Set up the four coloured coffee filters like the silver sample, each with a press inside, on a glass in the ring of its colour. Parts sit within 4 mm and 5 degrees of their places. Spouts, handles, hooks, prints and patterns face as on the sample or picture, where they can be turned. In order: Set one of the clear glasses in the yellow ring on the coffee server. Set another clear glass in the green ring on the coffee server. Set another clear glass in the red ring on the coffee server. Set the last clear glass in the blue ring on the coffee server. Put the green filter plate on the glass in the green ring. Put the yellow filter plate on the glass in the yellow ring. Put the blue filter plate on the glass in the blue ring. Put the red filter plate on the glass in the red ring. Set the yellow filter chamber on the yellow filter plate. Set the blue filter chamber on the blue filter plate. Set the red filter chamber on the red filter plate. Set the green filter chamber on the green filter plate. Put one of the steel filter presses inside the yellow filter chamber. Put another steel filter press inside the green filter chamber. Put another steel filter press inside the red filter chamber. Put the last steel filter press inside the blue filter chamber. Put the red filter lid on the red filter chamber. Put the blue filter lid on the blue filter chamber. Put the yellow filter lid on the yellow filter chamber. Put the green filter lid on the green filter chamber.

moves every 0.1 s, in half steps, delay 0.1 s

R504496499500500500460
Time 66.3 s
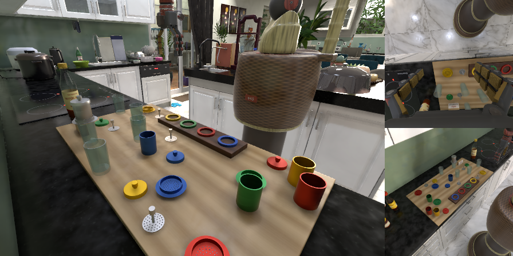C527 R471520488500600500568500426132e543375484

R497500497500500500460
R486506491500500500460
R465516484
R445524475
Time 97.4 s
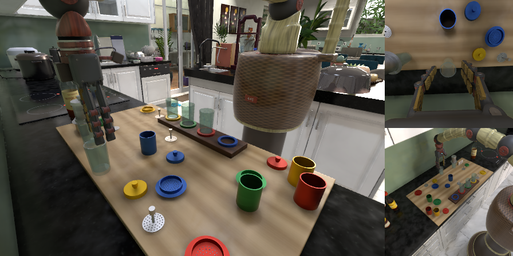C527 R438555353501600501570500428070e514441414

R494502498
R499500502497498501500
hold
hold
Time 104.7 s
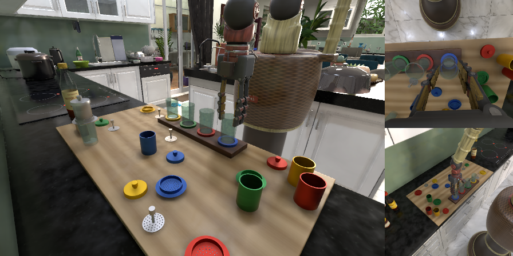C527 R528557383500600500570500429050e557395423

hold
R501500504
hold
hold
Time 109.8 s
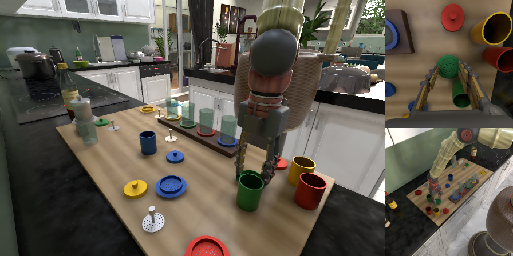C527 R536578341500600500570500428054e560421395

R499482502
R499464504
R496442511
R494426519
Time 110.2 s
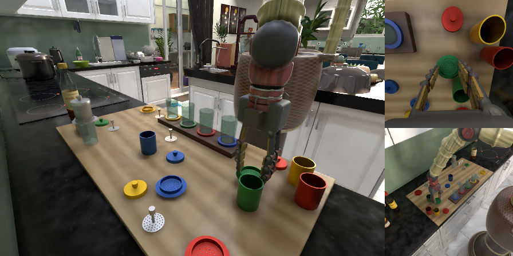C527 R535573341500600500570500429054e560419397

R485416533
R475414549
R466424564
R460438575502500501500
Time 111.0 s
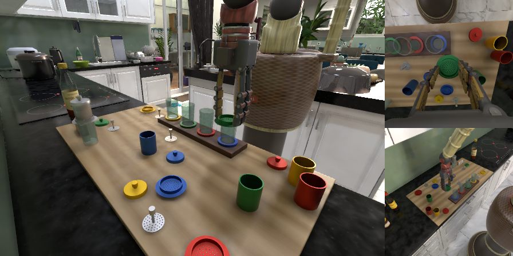C527 R522547367500600499570500429054e558395419

R451492595
R449496595
R449500595
R450504597
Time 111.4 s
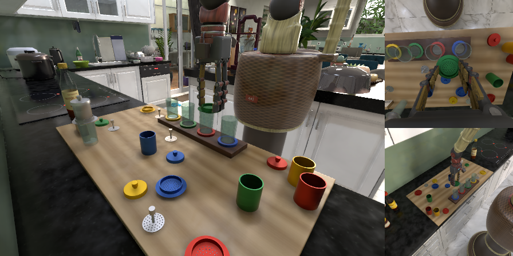C527 R509546389500600500570499429054e551390433

R451504595
R452504593
R455504584
R463504572
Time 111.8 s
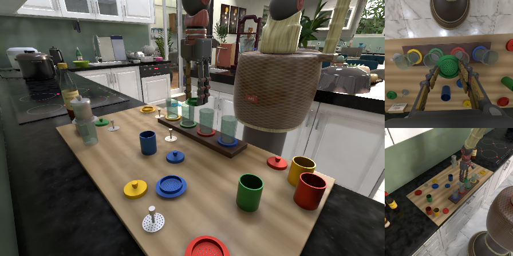C527 R500547407500600500570499429054e546389440

R474504552
R484504535
R492506518
R497506508
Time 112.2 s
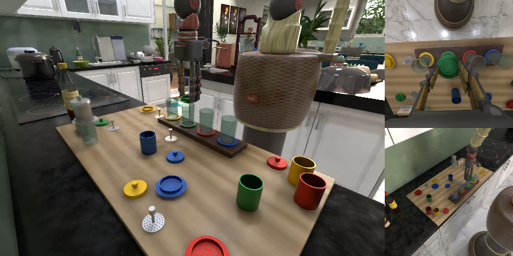C527 R495548417500600500570500429054e542390446

hold
hold
hold
hold
hold
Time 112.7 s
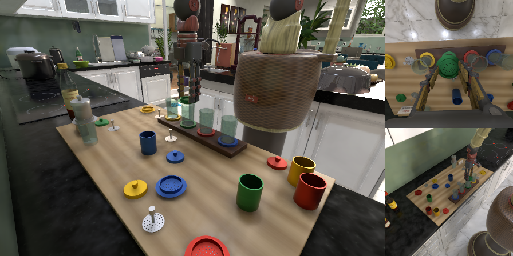C527 R495549417500600500570500429054e541390446

R502498501
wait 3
R503504503
R503510503
R501512503
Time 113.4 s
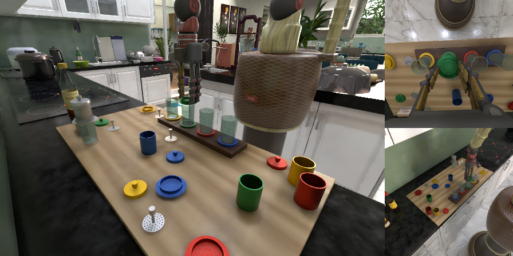C527 R495550417500600500570500429054e541391445

R500510500
R502506501
R501502503
hold
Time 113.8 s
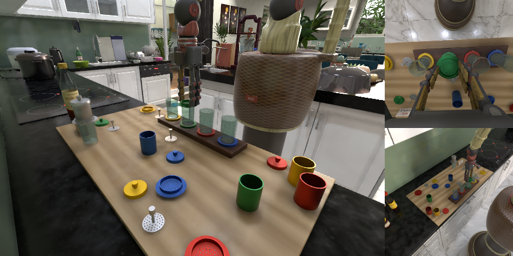C527 R495553417500600500570500429054e539392445

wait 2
R502500501500500500511
R502498501
hold
R501498503
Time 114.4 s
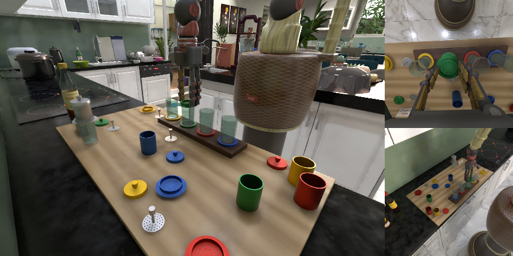C527 R495553417500600501570500429054e539392444

hold
hold
hold
hold
R499484504500500500505
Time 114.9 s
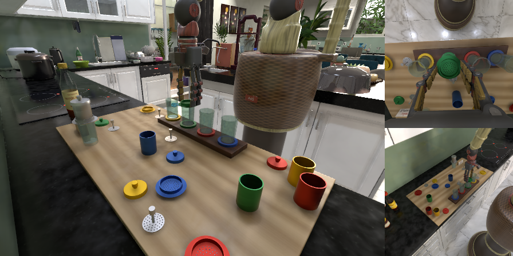C527 R495553417500600500570500429065e539392445

R493470508
R477464526
R459470547
R438482566
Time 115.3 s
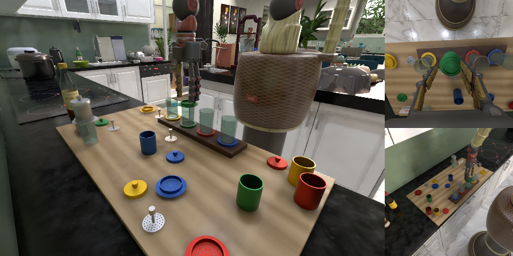C527 R493548419500600501570500429068e540390447

R426494576
R421500579
R423500579499500502500
R423502579
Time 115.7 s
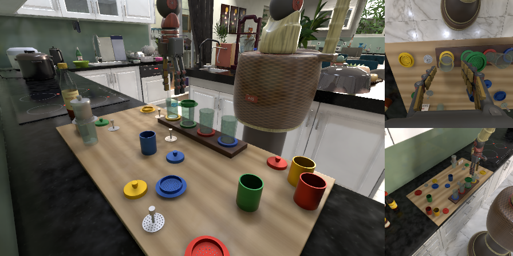C527 R477546434501600500570499429070e533391456

R424508580
R425516578
R426524576
R431538572
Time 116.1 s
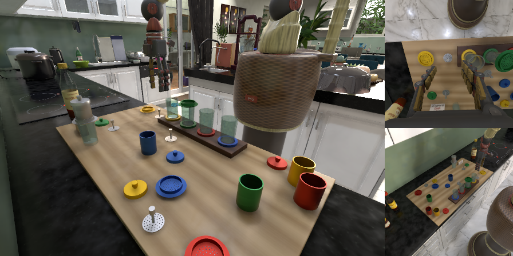C527 R460549452501600499570499429070e523397466

R438552566
R451566551
R465574535
R483564518
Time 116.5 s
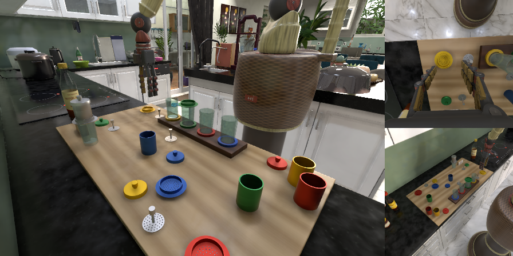C527 R446560466501600499570499428070e512409473

R496546507
R501528503
R504518501
hold
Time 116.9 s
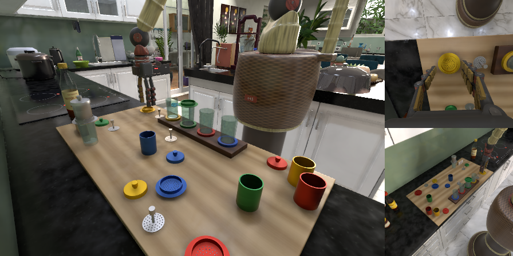C527 R443572469501600500570499429070e506418474

R503500499
hold
hold
hold
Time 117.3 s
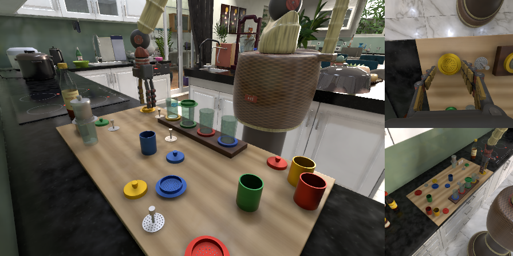C527 R443573469500600500570500429070e506419474

hold
hold
R504494499
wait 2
R503496499
hold
R503498499
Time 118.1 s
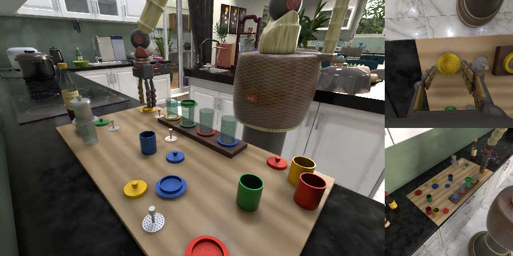C527 R443573468500600500570500429070e506419474

R504504501
R504512501
R504516501
R504514499500500500460
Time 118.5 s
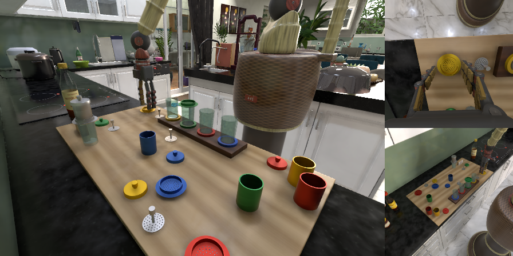C527 R443575468500600500570500429070e505420474

R504508499500500500460
R503504499500500500460
hold
R504498501500500500460
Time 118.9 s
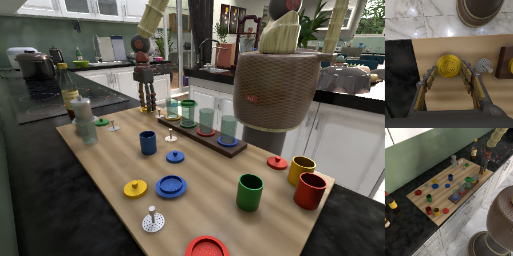C527 R443577468500600500570500429061e504422474

R504496501499500502460
R504496501499500502490
R503496499500500500490
R503496499500500500490
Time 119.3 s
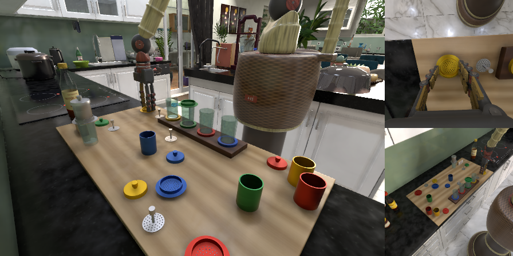C527 R444577469500600500570500429054e504422474

hold
hold
R504484501
R504466499
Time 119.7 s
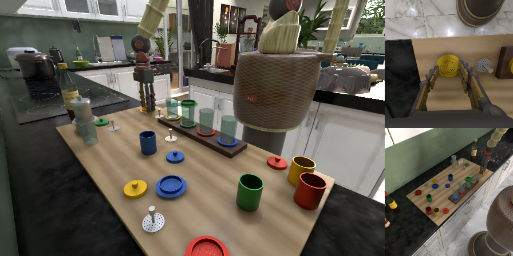C527 R444577468500600500570500429054e504422474

R508444494
R515428488
R525416477
R537414464
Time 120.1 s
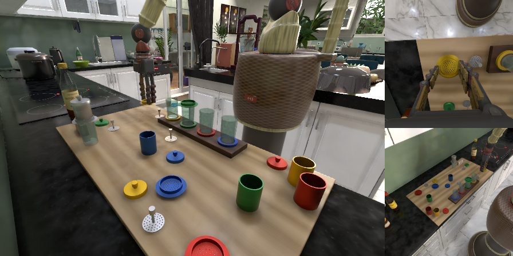C527 R445565467499600499570500428054e509414473

R550424451
R560440442501500498500
R569456434
R572468431
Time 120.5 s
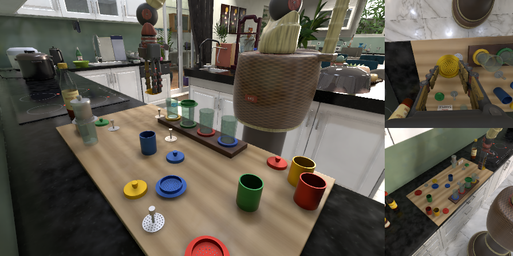C527 R458550454499600500570501429054e523398466

R572476429
R572480429
R565488438
R556496447
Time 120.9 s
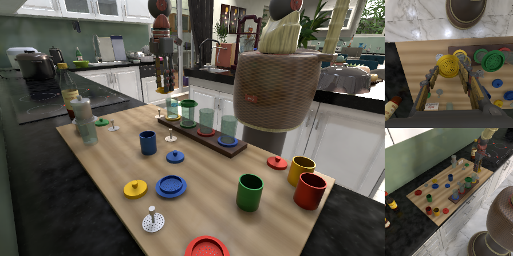C527 R471546440499600500570501429054e530392460

R537506464
R521512482
R508512494
R502508501
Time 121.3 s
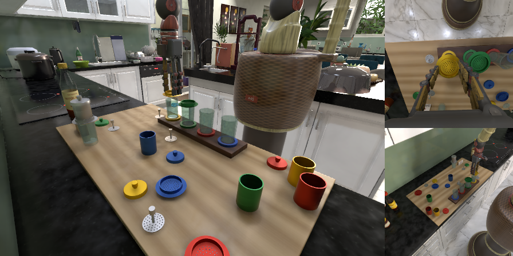C527 R478548433500600500570500429054e534392456

R501504503
hold
hold
hold
R502502501
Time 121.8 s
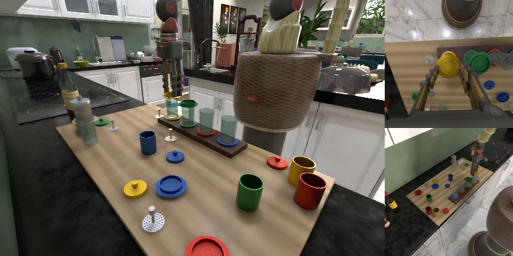C527 R478549434500600500570500428054e533393456

R502508501
R502512501
R502510501
R504506501
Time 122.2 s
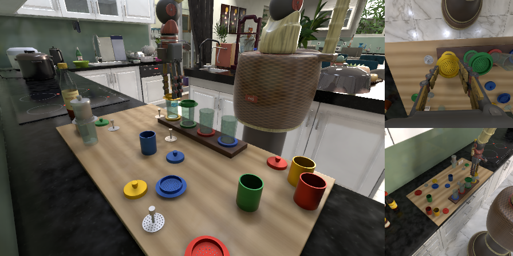C527 R478551434500600500570500429054e532394455

R504502501
hold
hold
R502498501500500500511
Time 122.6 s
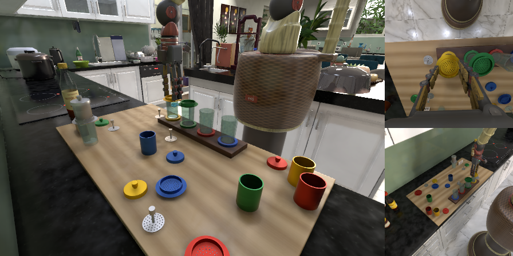C527 R478552434500600500570500429054e531395455

hold
hold
hold
hold
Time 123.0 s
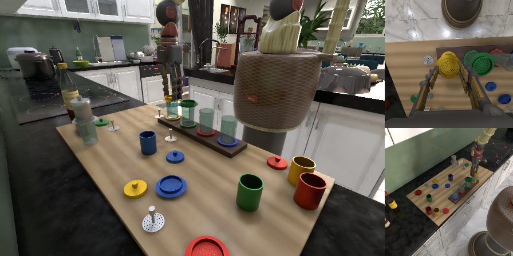C527 R478553434500600500570500429060e531395455

hold
hold
hold
R503482497500500500505
R503470491
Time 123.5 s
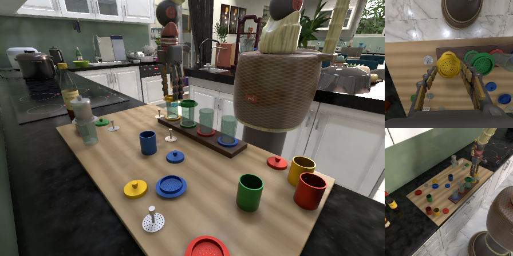C527 R478553434500600500570500429065e531395455

R505464468
R508470444
R509482417
R511498400
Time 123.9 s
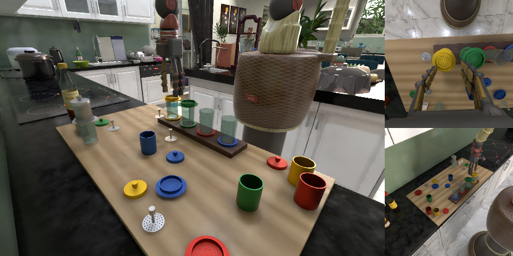C527 R479546427500600500570500429070e535392452

R511510394
R511516394
R512520396
R513522399
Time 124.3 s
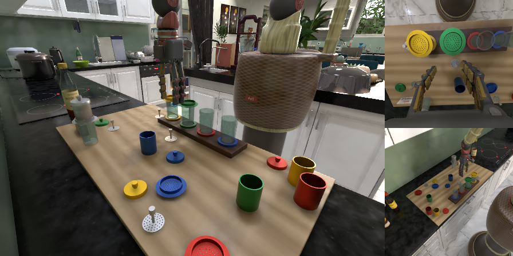C527 R480549404500600501570500429070e535397440

R510524400
R510526400
R510530400
R509530399
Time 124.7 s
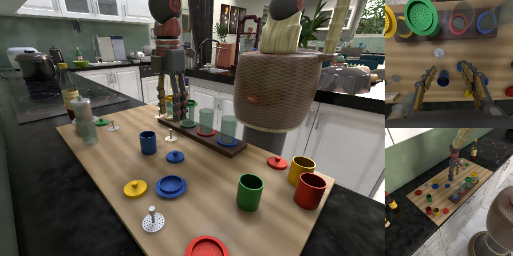C527 R482554382500600501570501428070e535405426

R509530399
R509530399
R510530402
R509530404
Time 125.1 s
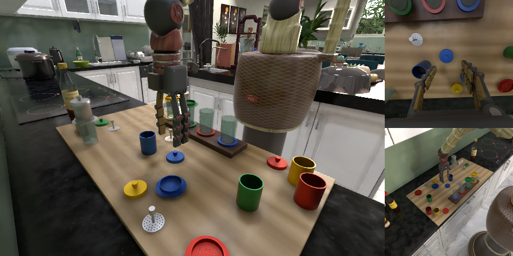C527 R484562359500600501570501428070e535417413

R508528414
R506528426
R505522449
R501518471
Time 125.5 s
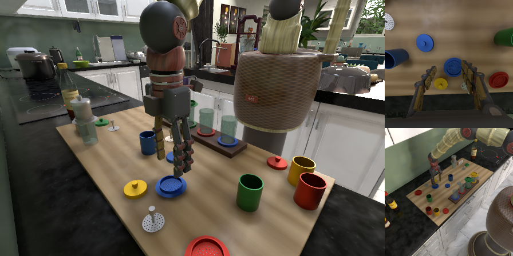C527 R486570337500600501570501428070e536433401

R499512489
R500506500
R501500503
R501498503500500500500
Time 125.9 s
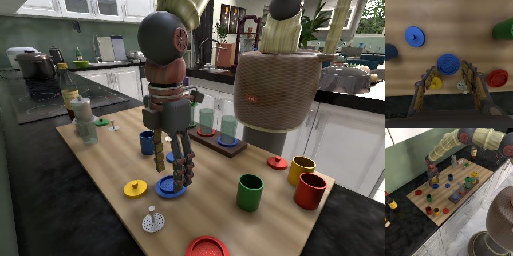C527 R486573335500600500570500428070e536435400

hold
hold
hold
hold
